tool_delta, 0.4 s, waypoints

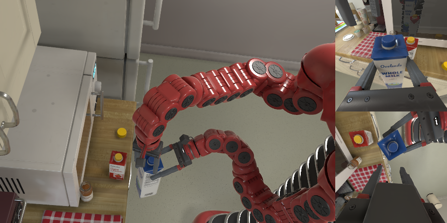R 75 1035 520, 6 100 -8, 94 -8 -32, 47. L 98 1132 568, -86 43 -28, -31 2 95, 63. Camera 1280, 11 81 58, 99 -14 0

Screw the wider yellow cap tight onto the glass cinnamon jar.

R532472468508504514500 L506595463497501501494
